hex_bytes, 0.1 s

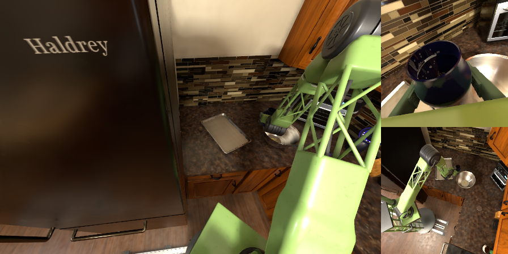R 559 630 678, 36 42 83, 92 -1 -39, 81. Base. Camera 865, 0 74 67, 100 0 0

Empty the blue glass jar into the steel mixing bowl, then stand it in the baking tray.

8008008008008008004F97FC8048B4
